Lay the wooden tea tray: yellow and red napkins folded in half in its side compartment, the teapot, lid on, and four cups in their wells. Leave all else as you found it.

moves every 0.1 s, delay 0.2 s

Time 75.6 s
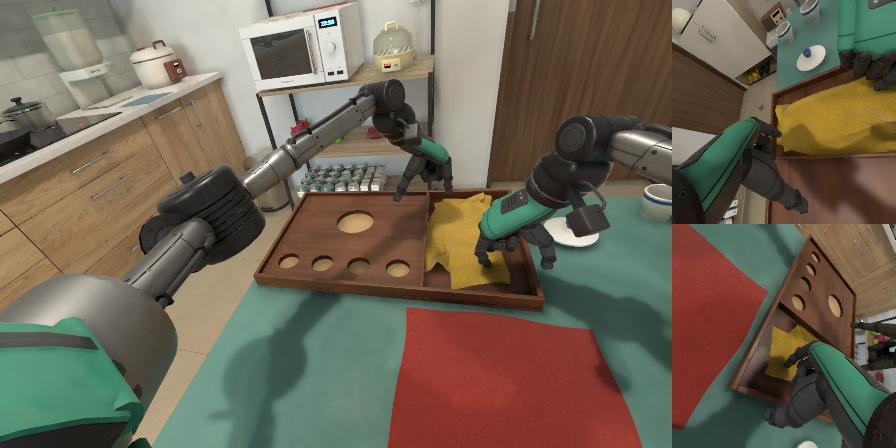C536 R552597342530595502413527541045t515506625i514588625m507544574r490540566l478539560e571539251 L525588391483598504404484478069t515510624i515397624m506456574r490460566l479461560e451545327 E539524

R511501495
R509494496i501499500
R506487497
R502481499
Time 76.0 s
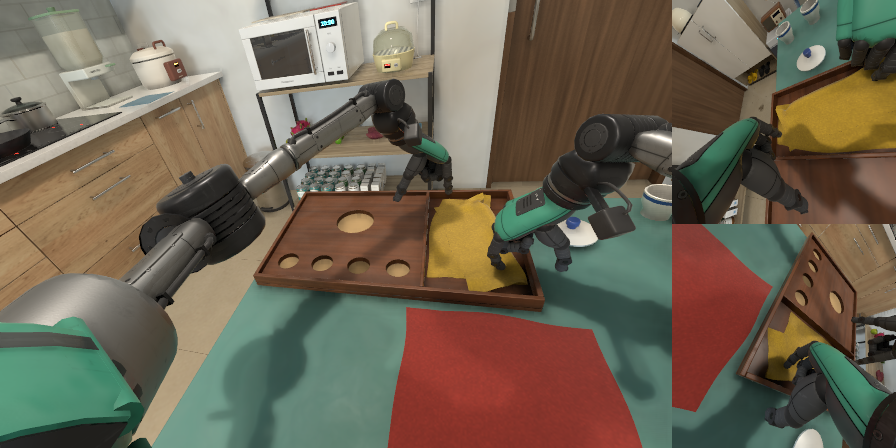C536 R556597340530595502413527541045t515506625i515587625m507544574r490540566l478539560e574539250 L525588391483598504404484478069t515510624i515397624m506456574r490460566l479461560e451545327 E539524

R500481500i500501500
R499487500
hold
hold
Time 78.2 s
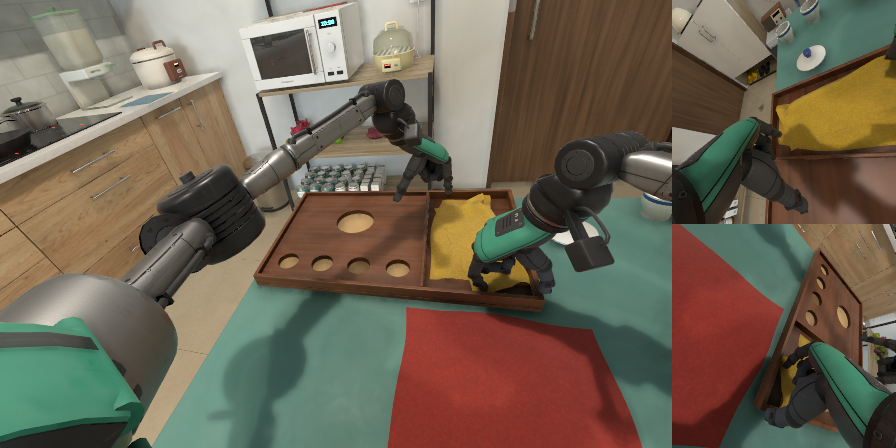C536 R545597331530595502413527541044t515506625i515587625m507544574r490540566l478539560e582538245 L525588391483598504404484478069t515510624i515397624m506456574r490460566l479461560e451545327 E539524

R489502504i499504500e492497507
R488502505i499506500
R488502505i500507499
R487502505i500508499
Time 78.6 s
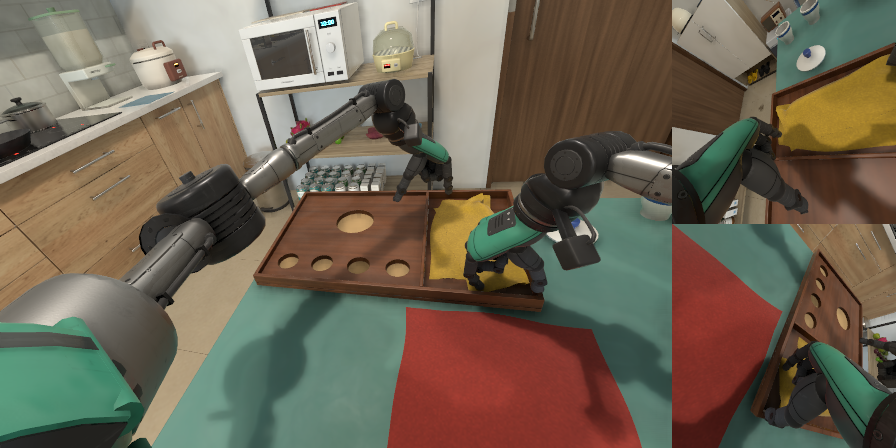C536 R542597332530595501413527541042t515506625i515583626m507544574r490540566l478539560e580538246 L525588391483598504404484478069t515510624i515397624m506456574r490460566l479461560e451545327 E539524

R487502505i500508499
R487502505i501508499
R488502505i501508500
R488502505i501508500
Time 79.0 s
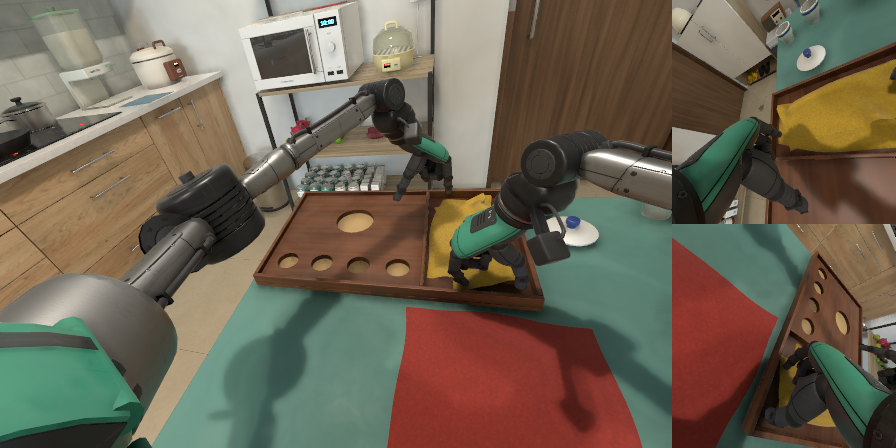C536 R538597334530595501413527541043t515506625i514585625m507544574r490540566l478539560e576537249 L525588391483598504404484478069t515510624i515397624m506456574r490460566l479461560e451545327 E539524

R488501505
R488500504
R492491502
R496481501i501504499
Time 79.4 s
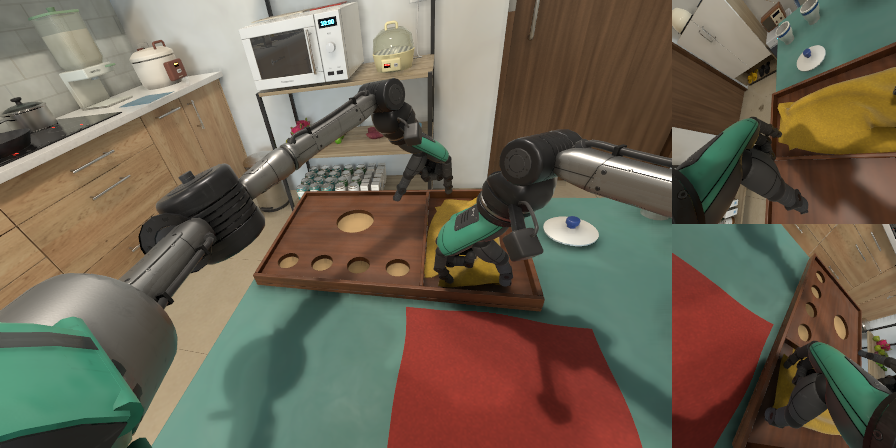C536 R533597336530595501413527541045t515506625i515588626m507544574r490540566l478539560e572538251 L525588391483598504404484478069t515510624i515397624m506456574r490460566l479461560e451545327 E539524

R499476500i500498500
R500479500i500495500e499487500
R500487500
R500495500i500497500
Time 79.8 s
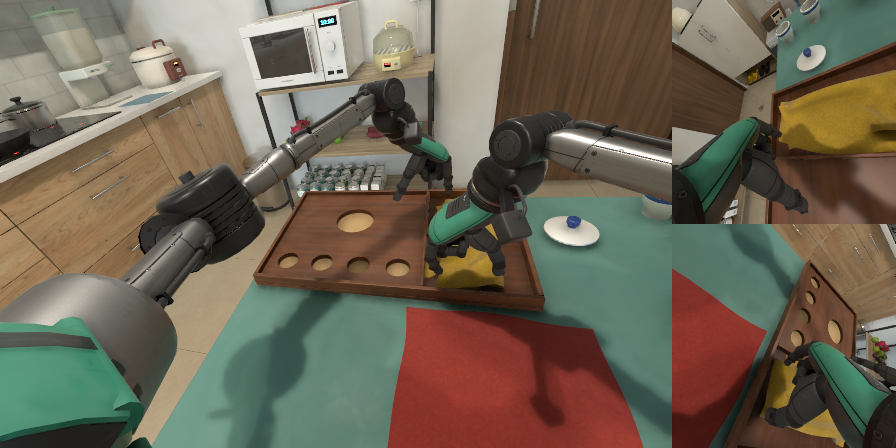C536 R531591336531595501413527541047t515506625i516592625m507544574r490540566l478539560e571535252 L525588391483598504404484478069t515510624i515397624m506456574r490460566l479461560e451545327 E539524

hold
hold
R508501502 L501501501
R517502506 L503502503
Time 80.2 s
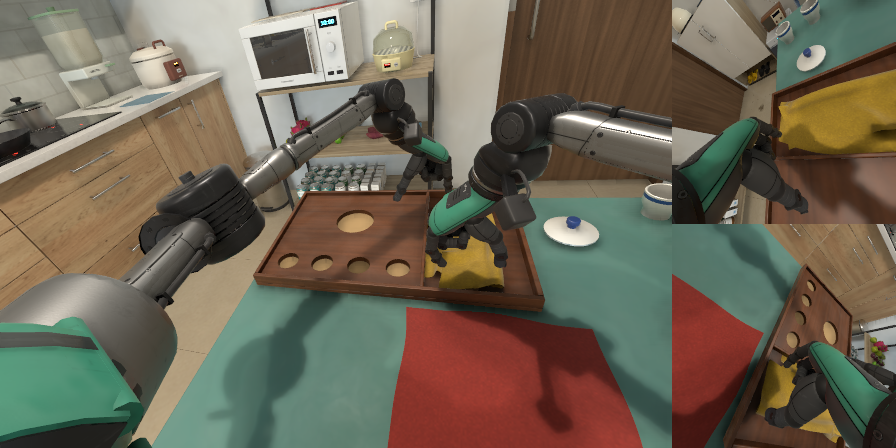C536 R531587336531595501413528541045t515506625i515588625m507544574r490540566l478539560e571533252 L525588391483598504404484478069t515510624i515397624m506456574r490460566l479461560e451545327 E539524

R527504509 L505504506
R532505511 L507505507
R534508511 L507507507
R530510510 L506509506
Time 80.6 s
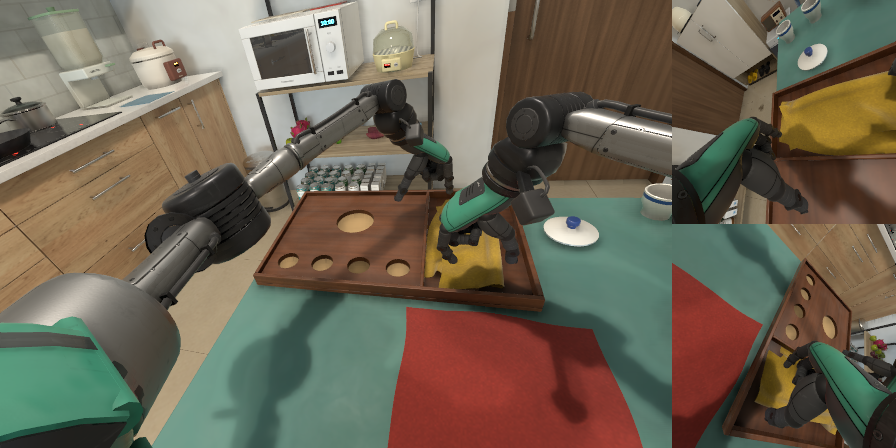C536 R537588339531595501413527541045t515506625i515588625m507544574r490540566l478539560e570534252 L526589392483598504404484478069t515510624i515397625m506456574r490460566l479461560e454545327 E539524

R520513507 L503513503
R508516503 L501517501
R502515500 L500516500
R500511500 L500510500
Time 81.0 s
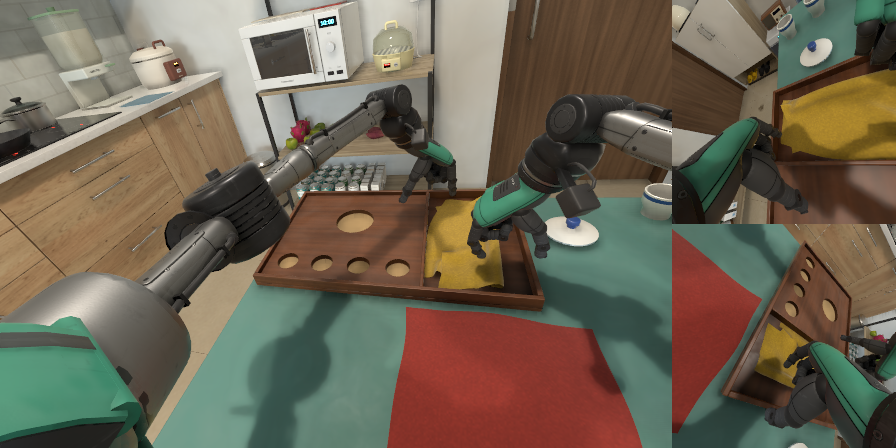C536 R549592343530595501413527541045t515506625i515588625m507544574r490540566l478539560e567537253 L528593395483598504404484478069t515510624i515397625m506456574r490460566l479461560e459545326 E539524

L500505499
R500503500
hold
hold
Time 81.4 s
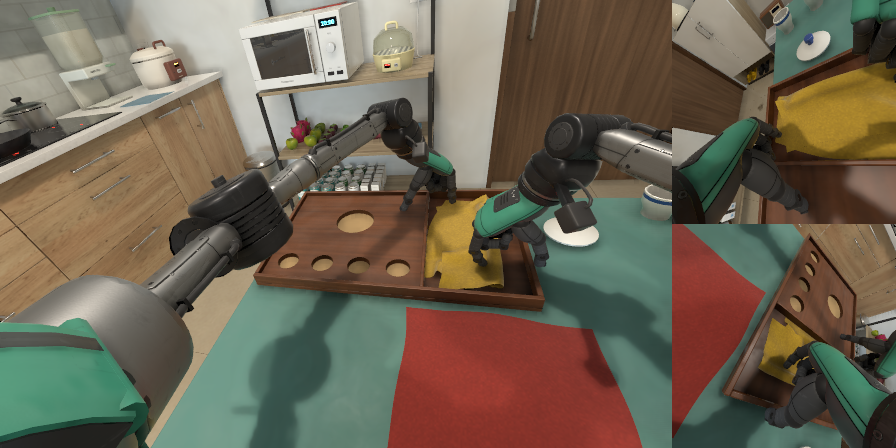C536 R550597343530595501413527541045t515506625i515587625m507544574r490540566l478539560e567540254 L528598395483598504404484478069t515510624i515397624m506456574r490460566l479461560e460547326 E539524

R506502498 L495502500
R510502496 L491502499i501499500
R514502495i500500501 L488502499
R513501496 L488500499
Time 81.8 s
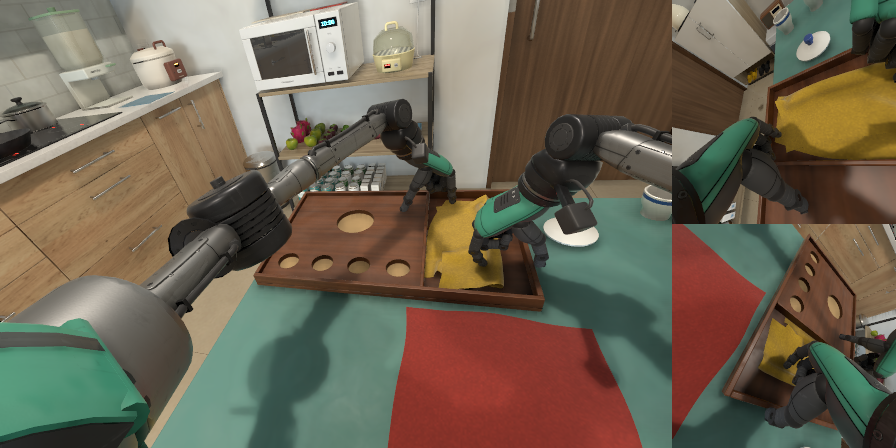C536 R550597343530595502413527541044t515506625i515587625m507544574r490540566l478539560e568540253 L528598395483599504404485478069t515510624i514396624m506456574r490460566l479461560e459548327 E539524

R510493497i500497501e506492497 L490493499i501502501
R506485498i500496501 L494484500
R502478499i500498500 L498478500
R500479499 L500478499
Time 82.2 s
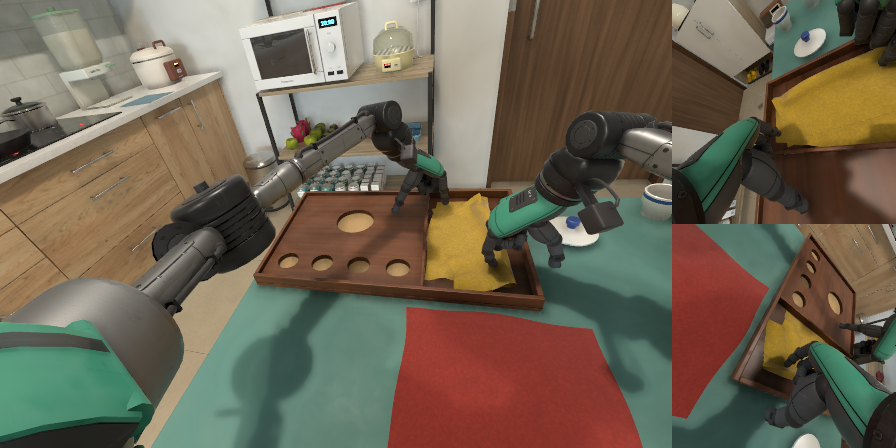C536 R554596341530595501413527541046t515506625i515589626m507544574r490540566l478539560e571539251 L523597394483598504404484478070t515510624i515395624m506456574r490460566l479461560e453548327 E539524

R500486499 L500486499i499500500
hold
hold
hold
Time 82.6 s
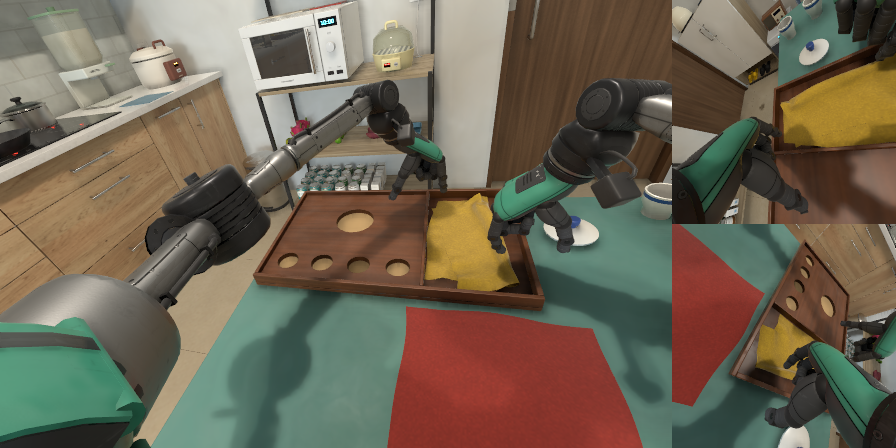C536 R555588341531595501413527541044t515506625i515587626m507544574r490540566l478539560e572535251 L523589394483598504404484478069t515510624i516396624m506456574r490460566l479461560e453545327 E539524

R493501495499500500500
R486502490498501501500
R479503485497501502500
R474504482496501502500
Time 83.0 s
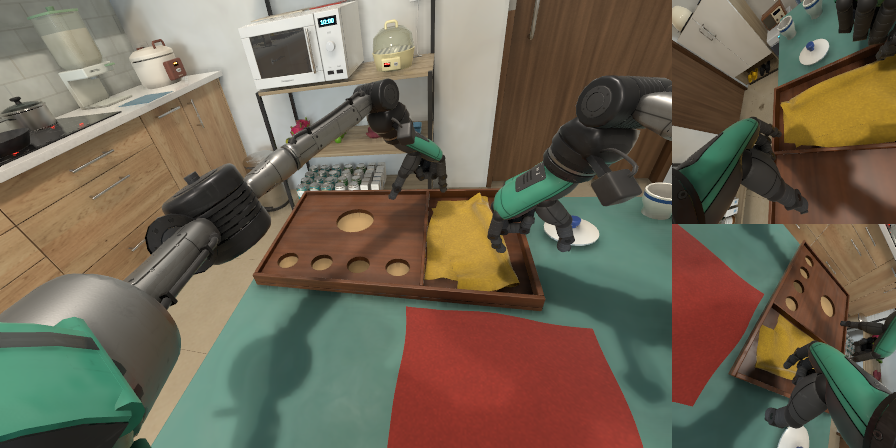C536 R554588341531595501413528541044t515506625i515587626m507544574r490540566l478539560e572535251 L523589394483598504404484478069t515510624i515396624m506456574r490460566l479461560e453545327 E539524

R473506481496501502500e508500495
R476509483496501502500e506500496
R486513489
R494516496
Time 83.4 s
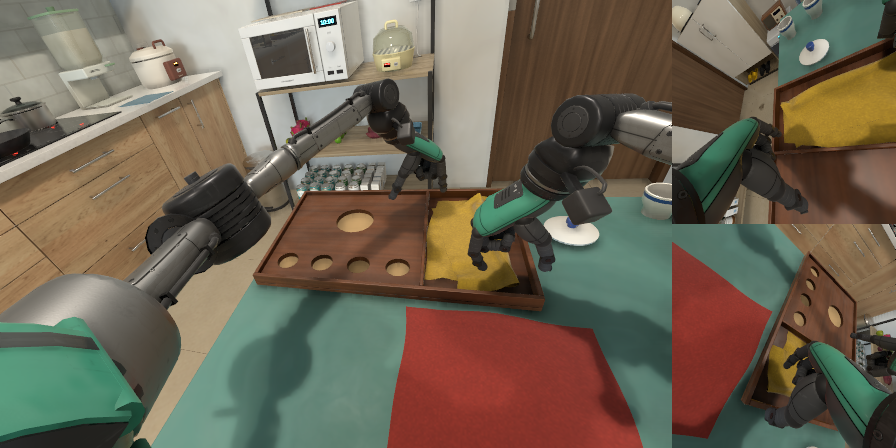C536 R545590334529596496413528541044t515506625i515587626m507544574r490540566l478539560e576535248 L523589394483598504404484478069t515510624i515396624m506456574r490460566l479461560e453545327 E539524

R499514500
R500510500
R500505499
hold
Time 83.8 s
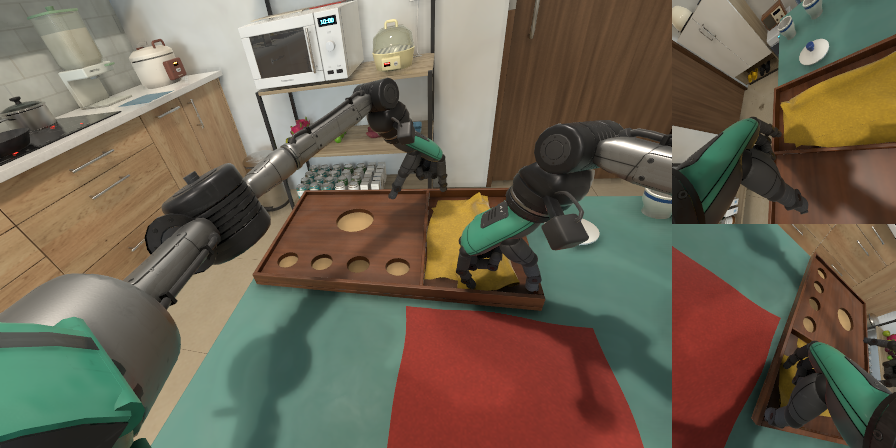C536 R540596331527596493413528541044t515506625i515587626m507544574r490540566l478539560e577537248 L523589394483598504404484478069t515510624i515396624m506456574r490460566l479461560e453545327 E539524

Ri501502500
hold
R500503500
R497503502
R493503505
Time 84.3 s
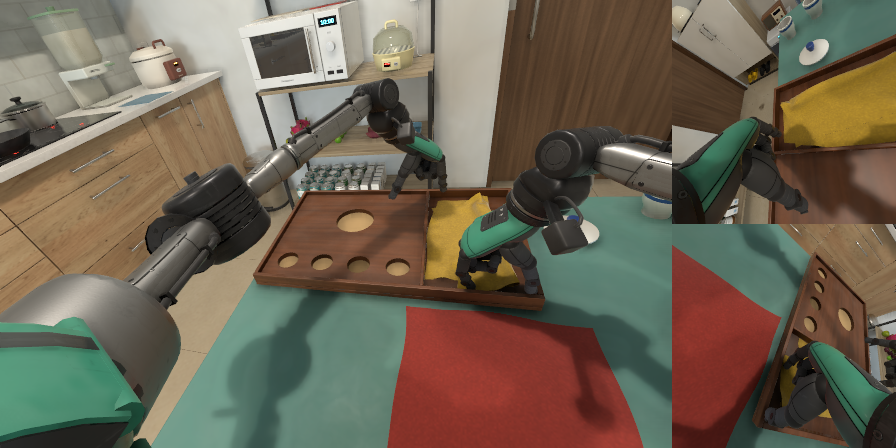C536 R540596331527596494413527541044t515506625i514586626m507544574r490540566l478539560e577538248 L523589394483598504404484478069t515510624i515396624m506456574r490460566l479461560e453545327 E539524

R490502507i501504500
R489502507i500507499
R489502507i500508499
R489502507i500509499
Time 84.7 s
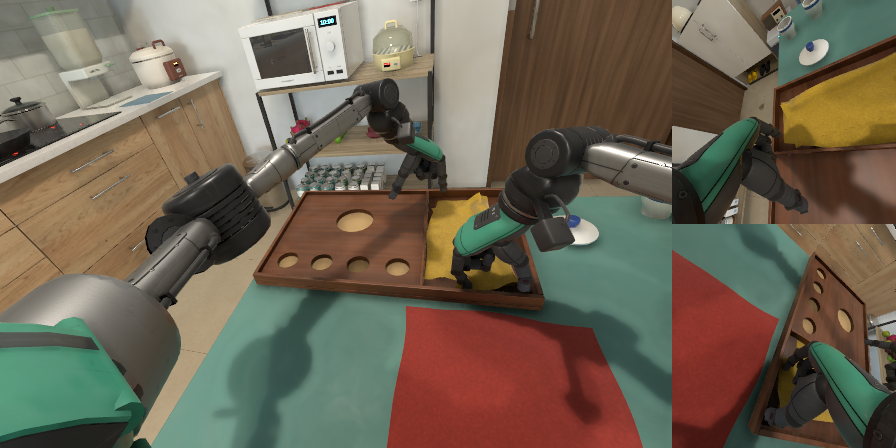C536 R538597333527596494413527541042t515506625i516582626m507544574r490540566l478539560e574538250 L523589394483598504404484478069t515510624i515396624m506456574r490460566l479461560e453545327 E539524

R490502507i500509500
R489501507i500509500
R491497506i499509500
R493492505
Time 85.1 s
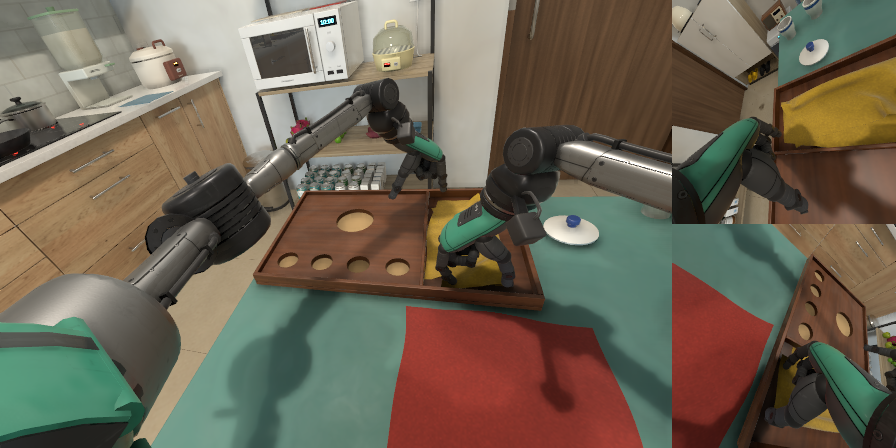C536 R534597335527596493413527541043t515506625i516585625m507544574r490540566l478539560e569538252 L523589394483598504404484478069t515510624i515396624m506456574r490460566l479461560e453545327 E539524

R496483503
R499475501i500496500
R500474499500500500500i500494501e499485500
R500479499e499487500
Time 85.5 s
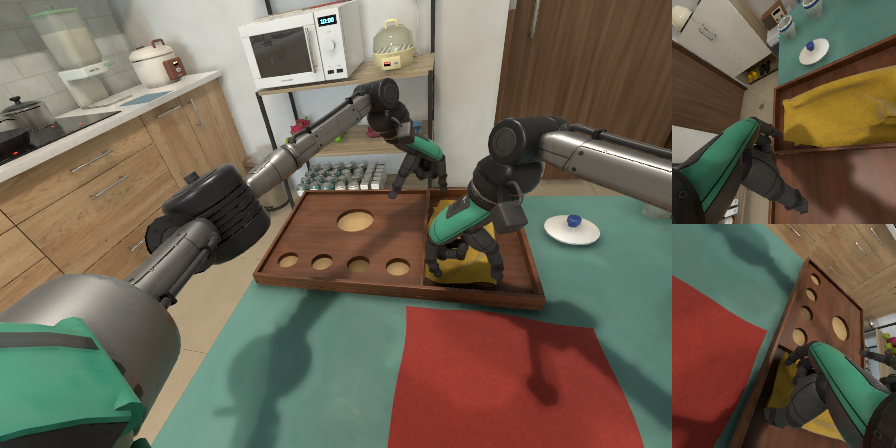C536 R531593337527596493413527541048t515506625i515594625m507544574r490540566l478539560e566537254 L523589394483598504404484478069t515510624i515396624m506456574r490460566l479461560e453545327 E539524

R500488500i500497500
R500496500
hold
hold
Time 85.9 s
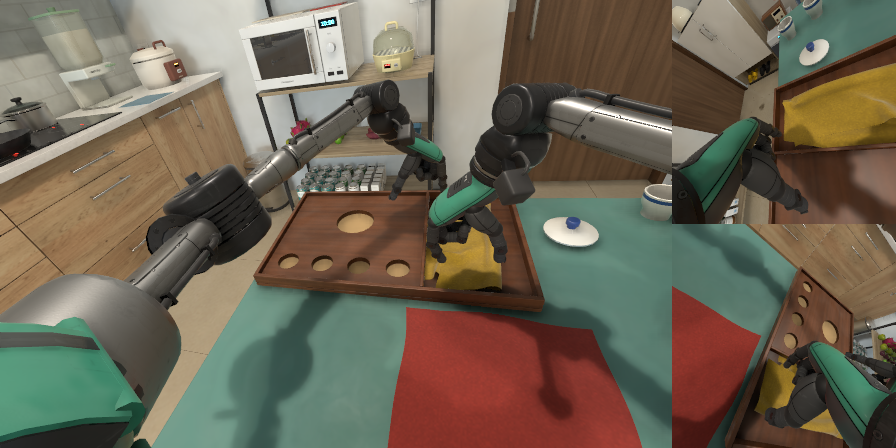C536 R531585337527596493413527541045t515506625i515588626m507544574r490540566l478539560e565533254 L523590394483598504404484478069t515510624i515396624m506456574r490460566l479461560e453545327 E539524

hold
R502504497 L499500492
R504510494 L498503484
R505517492 L496508480e476505500
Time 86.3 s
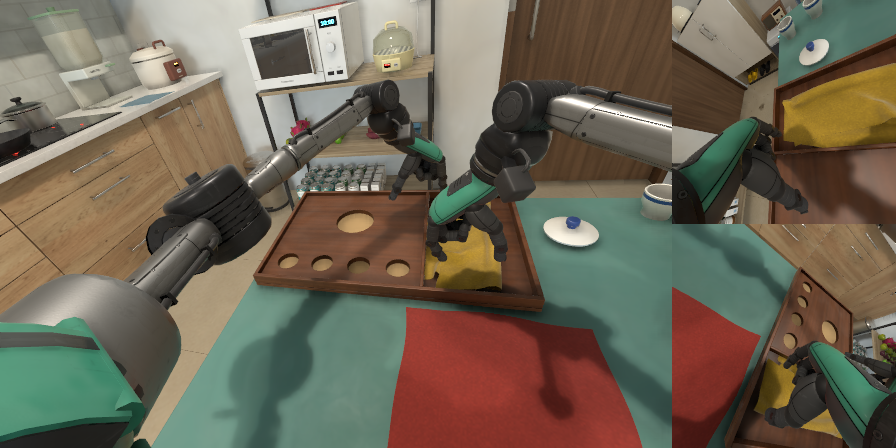C536 R531585337527596493413527541044t515506625i515587625m507544574r490540566l478539560e565533254 L523589394483598504404484478069t515510624i515396624m506456574r490460566l479461560e453545327 E539524

R505520493 L496511480
R504520496 L498513487
R502516498 L500514495
R500513499 L500512499
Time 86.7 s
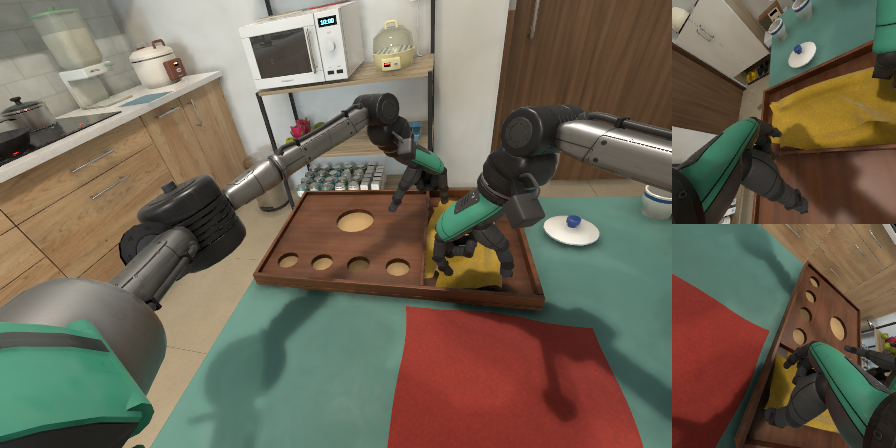C536 R533592334527596493413527541044t515506625i515587625m507544574r490540566l478539560e570535252 L522593386482598504404484478069t515510624i515396624m506456574r490460566l479461560e444547327 E539524

R500509500 L500510500
R500504500 L500505500
R500502499i500501500
hold
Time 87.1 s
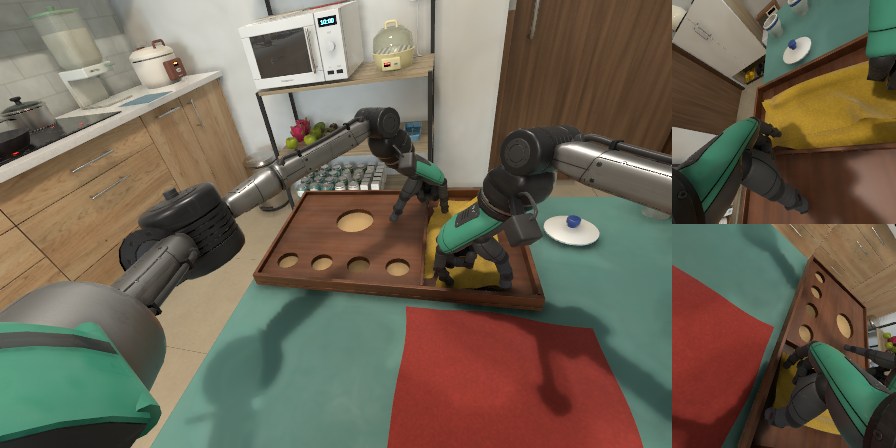C536 R533597334527596493413527541044t515506625i515586625m507544574r490540566l478539560e570538252 L522597386483598504404484478069t515510624i515396624m506456574r490460566l479461560e443549326 E539524

R500502500
L500501501i501500500
R499502502i500502500 L502501504
R498502504 L504501508
R497502506i500503500 L505502511
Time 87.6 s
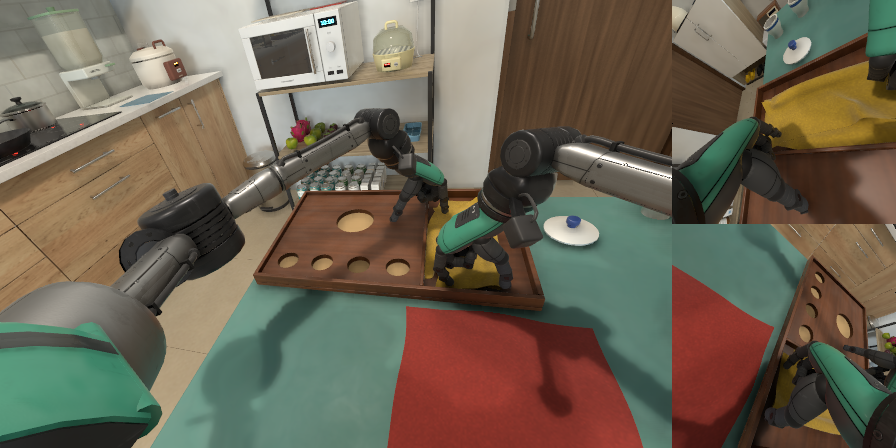C536 R533597335527596494413527541044t515506625i515586625m507544574r490540566l478539560e570539252 L522598386483598504404484478069t515510624i515396624m506456574r490460566l479461560e443549327 E539524

R496502507i500504500 L506502512
R496502507i500505500 L506502512i500497499
R496500506 L505500511i499496499
R497493505i499506500 L503493507i499496498
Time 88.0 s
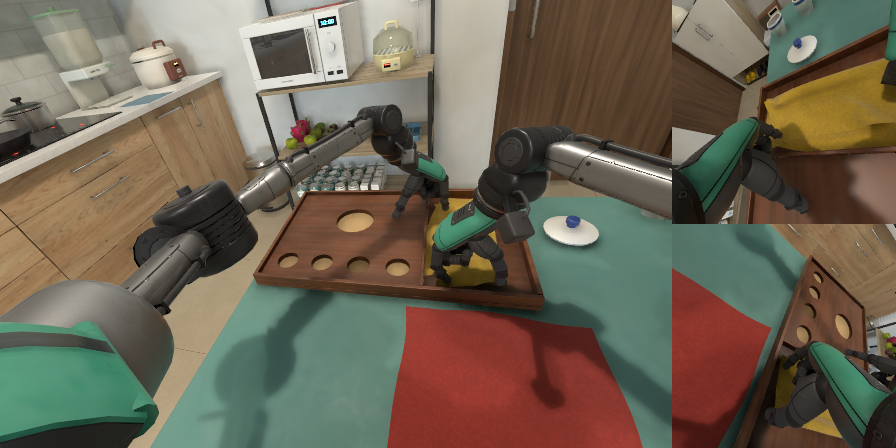C536 R532597336527596493413527541043t515506625i515585625m507544574r490540566l478539560e567539254 L523597389483599504404484478068t515510624i516399625m506456574r490460566l479461560e449549327 E539524

R499484503e496488502 L501485504i499496499
R499477500i499500500 L501477501i500499500
R500474499i500498500 L500473500i500501501
R500476499i500497500 L500476499
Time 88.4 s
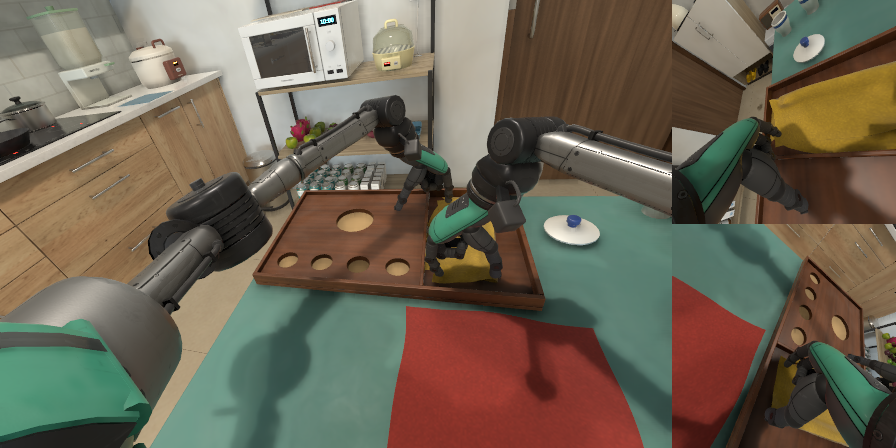C536 R531594338527596493413527541046t515506625i515590625m507544574r490540566l478539560e564537254 L525595392483598503404484478070t515510624i515395624m506456574r490460566l479461560e453547326 E539524

R500481500 L500481501
R499489500 L500489501
hold
R500499500 L500499499
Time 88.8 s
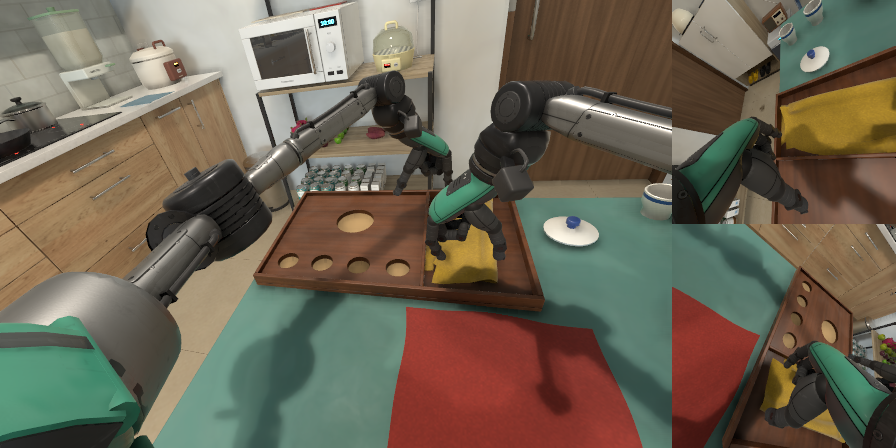C536 R531585338527596493413527541045t515506625i515588625m507544574r490540566l478539560e564533255 L525585393483598504404484478069t515510624i515397625m506456574r490460566l479461560e454543327 E539524

hold
R500501499
R501507498
R503514498
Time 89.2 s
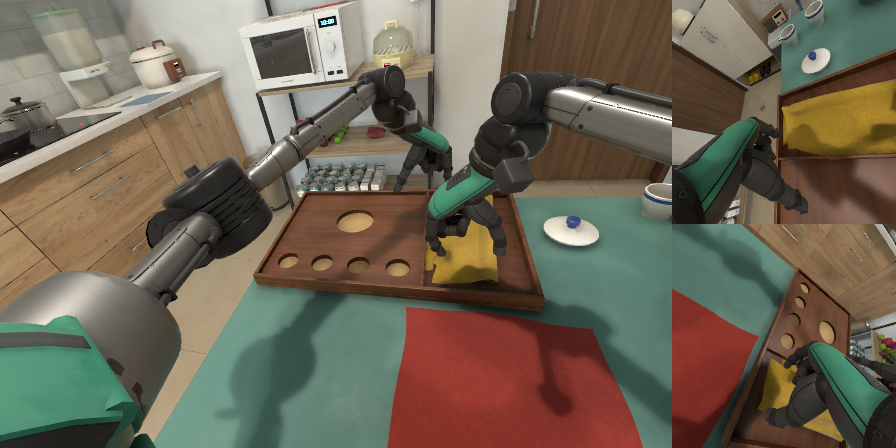C536 R531583338527596493413527541045t515506625i515587625m507544574r490540566l478539560e564532255 L525584393483598504404484478068t515510624i515398625m506456574r490460566l479461560e454543327 E539524

R504520498
R503523497
R501522498
R501517499
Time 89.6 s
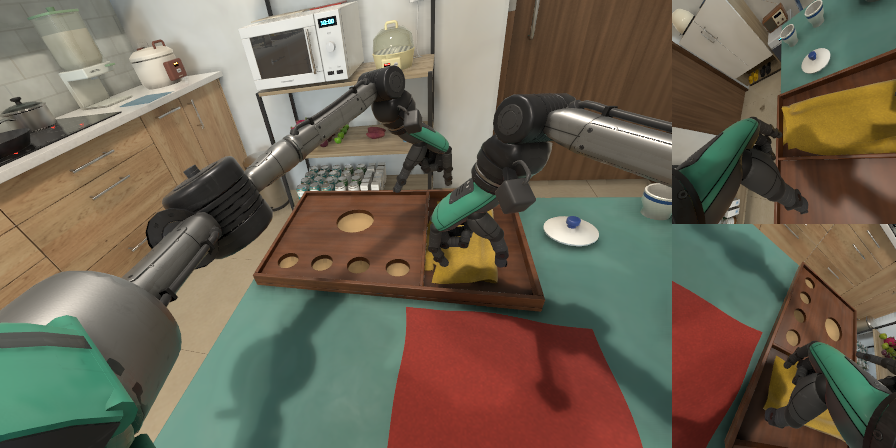C536 R532590338527596493413528541045t515506625i515587625m507544574r490540566l478539560e565535254 L525584393483598504404484478068t515510624i515398625m506456574r490460566l479461560e454543327 E539524

R500512500
R500508500
R500505500
hold
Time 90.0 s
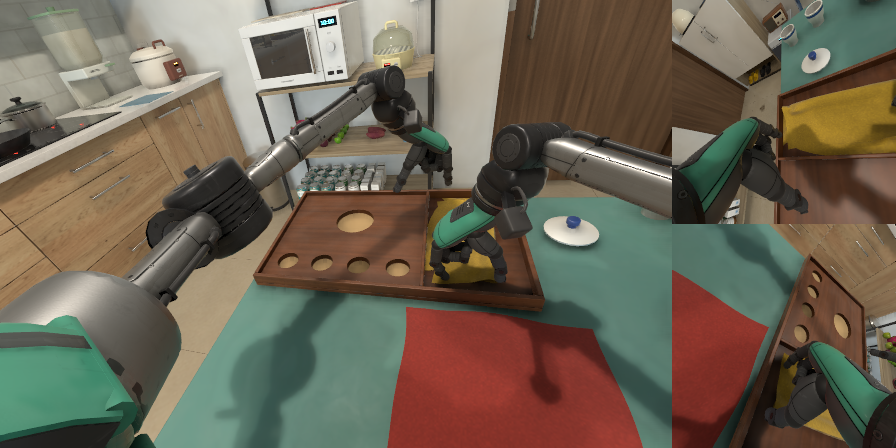C536 R532597337527596493413527541045t515506625i515587625m507544574r490540566l478539560e566539254 L525584393483598504404484478068t515510624i515398625m506456574r490460566l479461560e454543327 E539524

Ri501501500
hold
Ri501502500
R501502504
R500502508
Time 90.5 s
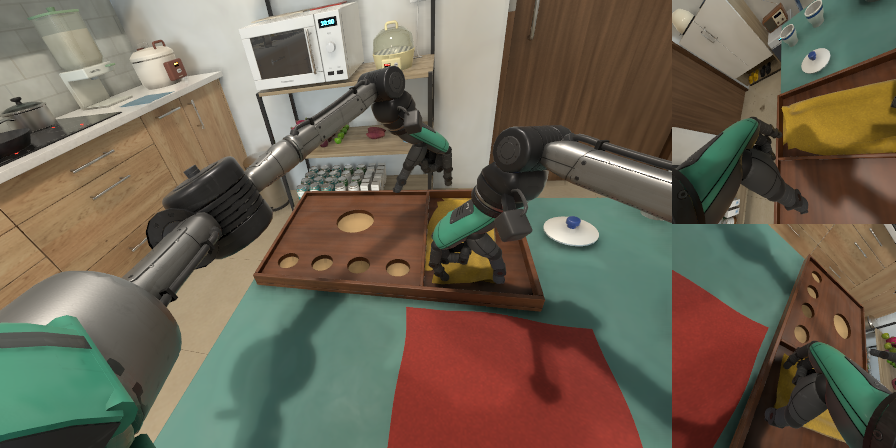C536 R532597338526596494413526541044t515506625i515586625m507544574r490540566l478539560e566539254 L525584393483598504404484478068t515510624i515398625m506456574r490460566l479461560e454543327 E539524

R500500510
R500497509i499504500
R500488506
R499479502e497486502
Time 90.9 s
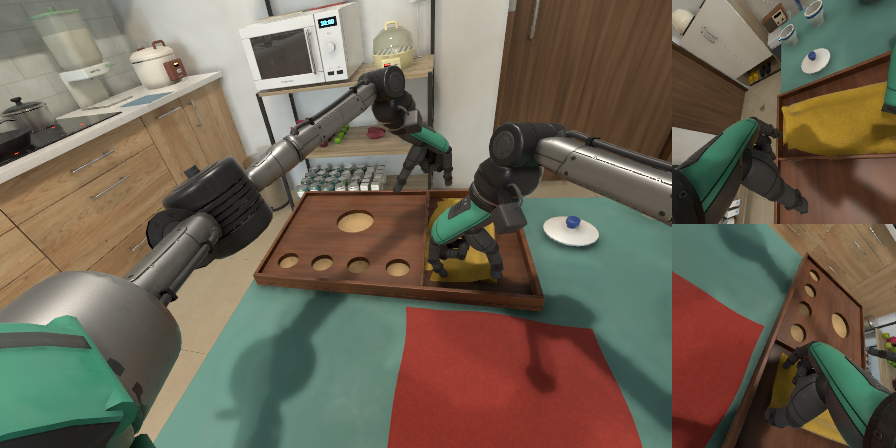C536 R532597340526596493413527541044t515506625i516586625m507544574r490540566l478539560e562539256 L525584393483598504404484478068t515510624i515398625m506456574r490460566l479461560e454543327 E539524

R500474499i500499500
R500475499
R500478500
R499482500
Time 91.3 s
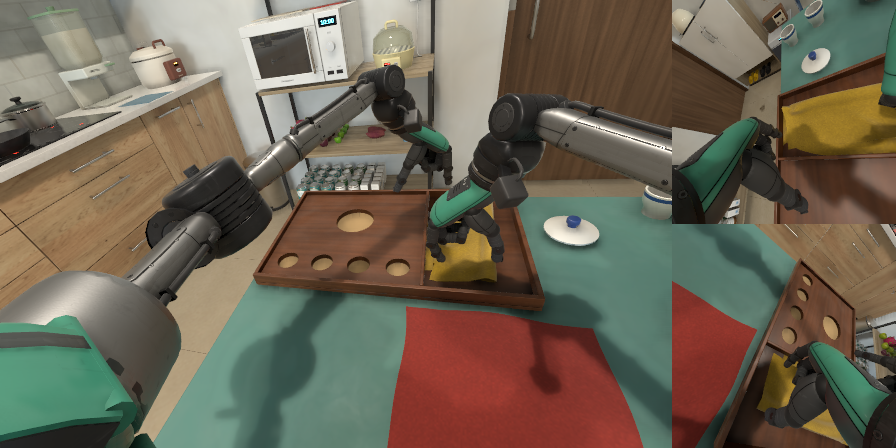C536 R532588341527596493413527541045t515506625i515589625m507544574r490540566l478539560e560535256 L525584392483598504404484478068t515510624i515398625m506456574r490460566l479461560e454543327 E539524

R500489500
hold
hold
hold
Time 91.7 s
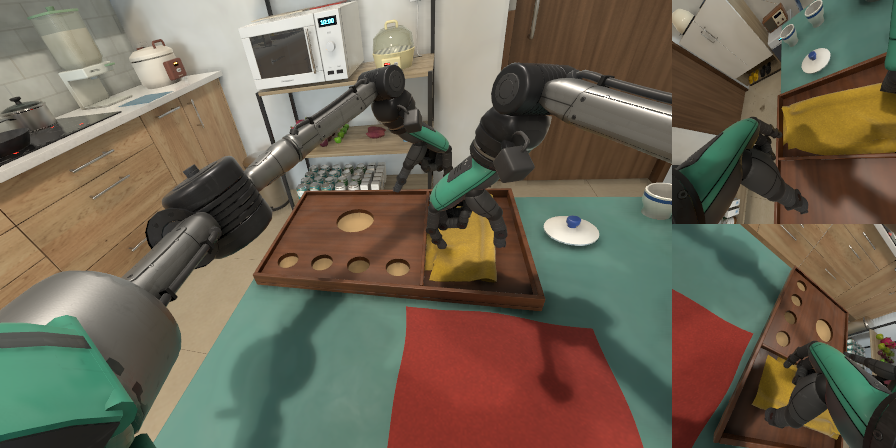C536 R532582341527596493413527541045t515506625i515588625m507544574r490540566l478539560e559532256 L525584392483598504404484478068t515510624i515398625m506456574r490460566l479461560e454543327 E539524

R498499490500500501500t500504500i500494500 L501499490500502499500t500492501i500506501
R496498480500499502500t500510500i500488500 L503497479500504498500t500486501i500511501
R495497466501498504500t500510500i500489500 L505495465499507498500t500487500i500510500e476503500
R493496456501498506500t500509500i500495500e549499472 L507495455498509497500t500490500e475503499
R492496449500498506500t500502500i500498500e547499469 L508495449498510497500t500490500i500506499e475504498
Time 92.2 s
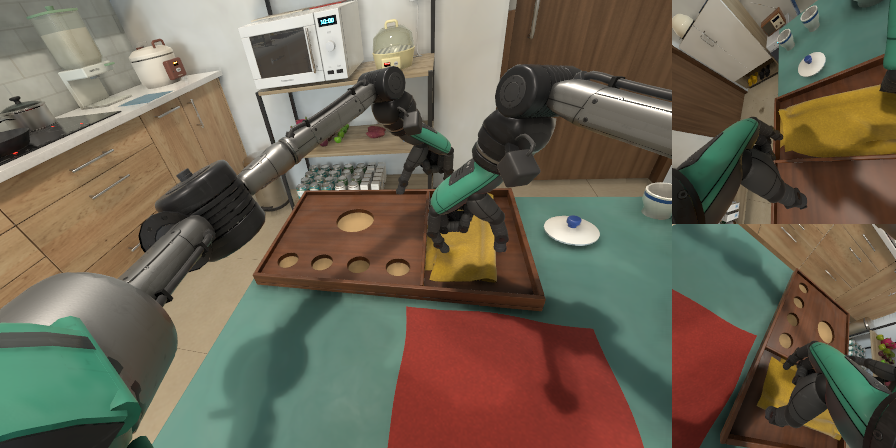C536 R531582338526596494413526541038t515510625i515582625m507544574r490540566l478539560e565532254 L526584389484599504403485481057t515503625i515405627m506456574r490460566l479461560e450544327 E539524

R491496448500497506500t500502500i500499500e541501467 L508494446497510496500t500486500i500510500
R491497447500497507500t500500499i500497500e536505467 L507495445497511497500i500511500
R492496447500497507500t500502500i500496500m500500498r500500498l500500499e532505466 L507494445497511497500t500501500i500502500
R492496447499497507500i500499500m499500500r500500499l501500500e528505467 L506495444497511497500t500499500i500502500m500500499r500500499l500500499
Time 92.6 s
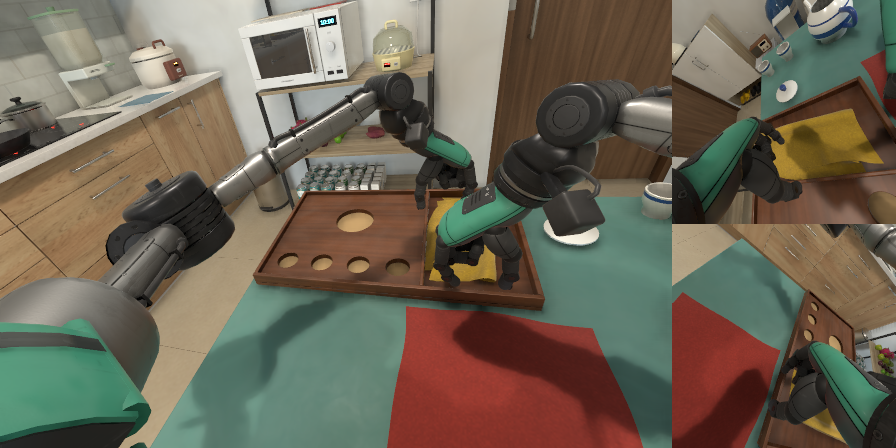C536 R528581318519598496409519538028t515517625i515576625m507544574r490540566l478539560e585532242 L529582369489599504401489494038t515489625i515415626m506456574r490460566l479461560e440545327 E539524

R492497447499497507500t500501500i500501500r500501500e525505467 L506495445496511497500t500501500i500503500m500500501r500500501l500500499
R492497448499497506500m500500501r500500501l500500501 L506495446496511497500t500497500i500505500r500500501l500501500
R492497448500497506500 L505495446497511497500t500500499i500501500m500500501l500500501
R492500448499497506500 L504498446497511497500t500496500i500503500m500500498r500500498l500500499
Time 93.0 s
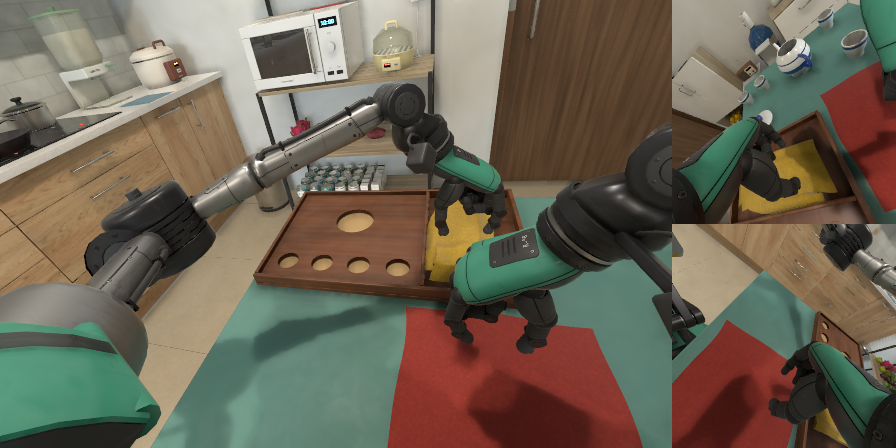C536 R525579296510600497406510534025t515518625i515574625m506544574r490540565l479539559e597534228 L533580346494600502401494510032t515485625i515420626m506456574r490460566l479461559e434547325 E539524

R493506452499497506500 L504504450496510497500t500498500i500502500m500500499r500500499l500499500
R495520466499498505500e509511474 L503518465497507498500t500498500i500504499l500500499
R497532481 L502531481498504499500i500501500m500500501r500500501l500500501
R499533492499499501500 L500532493
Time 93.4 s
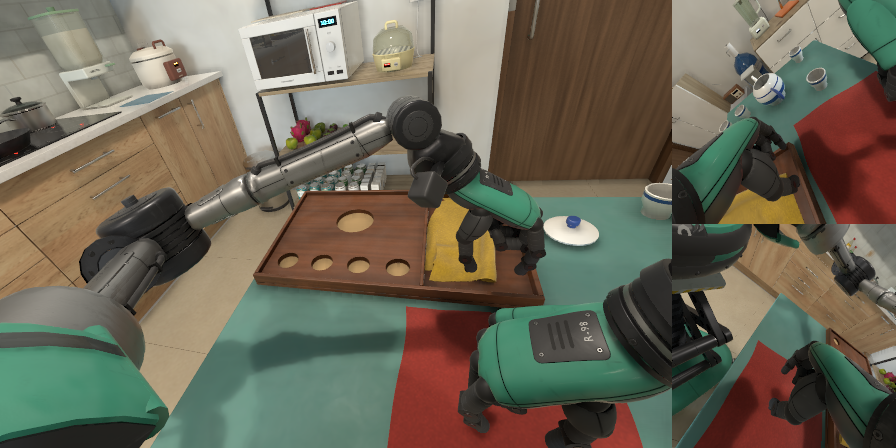C536 R521580275502600498405502530026t515519624i515575625m506544574r490540566l478539560e605537213 L535580324498600499403499525027t515482624i515424626m506456573r490460565l479461559e432549325 E539524

R500525498 L500525497
R500513500 L500512500
hold
hold
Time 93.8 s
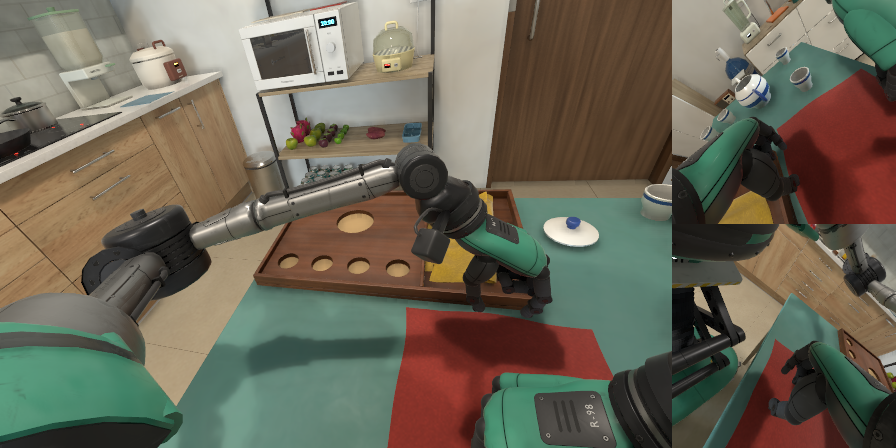C536 R521592270499600497404500529026t515519624i515575625m506544574r490540566l478539560e606543209 L536592319499600498404500529026t515481624i515425626m506456574r490460566l478461560e431553323 E539524

hold
R500508501500500499500 L498508502
R500515502 L497516503500500501500
R500518502 L497519503
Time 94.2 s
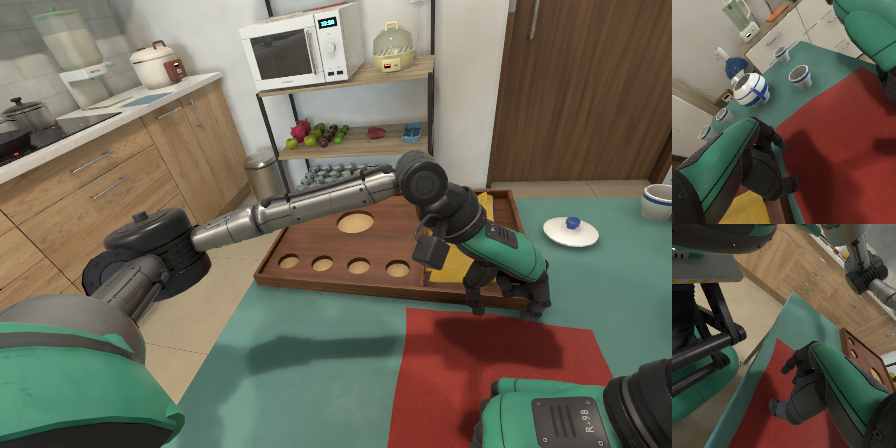C536 R520593270499600497404500529026t515519624i515575625m506544574r490540566l478539560e606543209 L536593319499600498404500529026t515481624i515425626m506456574r490460566l478461560e431554323 E539524

R500516501500500499500 L499516503
R500513500 L499513501
R500510500 L499510500
R500505500 L500505500
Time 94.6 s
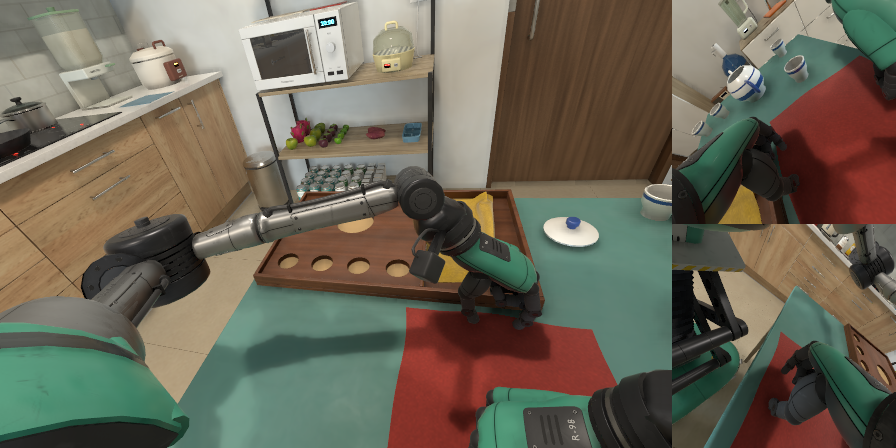C536 R520600270500600497404501529026t515519624i515575625m506544574r490540566l478539560e605546210 L535600320498600498404499529026t515481624i515425626m506456574r490460566l478461560e430556322 E539524

hold
Ri500501500
Ri500502500
Li499499500
Ri499502501 L500504500
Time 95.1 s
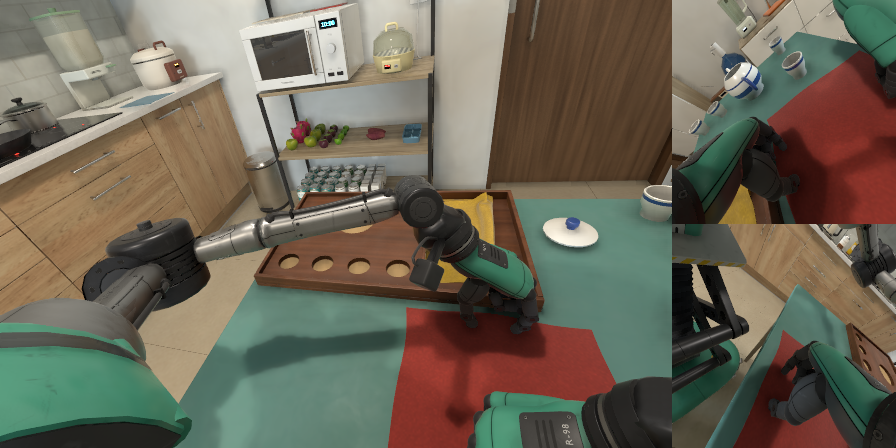C536 R520602271500600497404501529026t515518624i515574625m506544574r490540566l478539560e605547210 L535602321498600498404499529026t515482624i515425626m506456574r490460566l478461560e431557323 E539524

L500505500t499500501
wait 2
Rt500501501i499503501
Ri500503501
Rt500503500i500498500 Lt500496500i500503500
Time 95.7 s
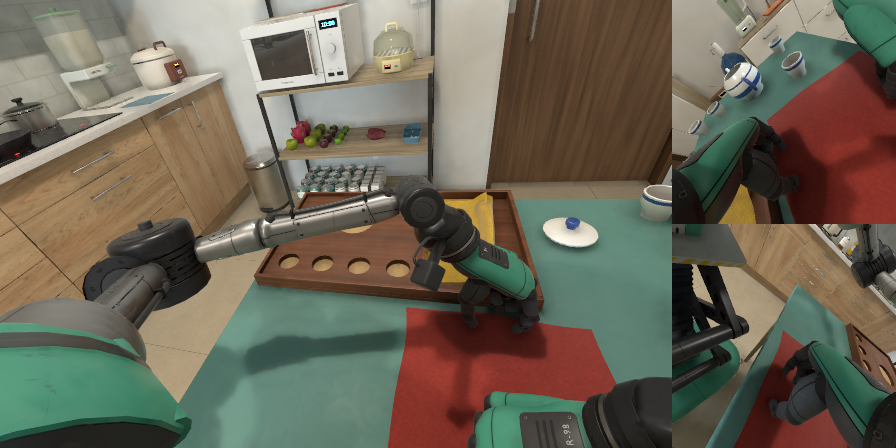C536 R520602271500600497404501529026t515518624i515574625m506544574r490540566l478539560e605547210 L535602321498600498404499529026t515482625i515425626m506456574r490460566l478461560e431557323 E539524

Rt500508500i500492500 Lt500491500i500509500
Rt500513500i500487500 Lt500487500i501513500
Rt500505500i500492500 Lt501496499i501506499
Rt501509498i501490498m500500499r500500499l501500499 L500506501t501488498i501507498m500500499r500500499l501500499
Rt501512497i502484496m500500497r500500497l501500497 Lt501483496i501510497m500500497r500500497l501500497
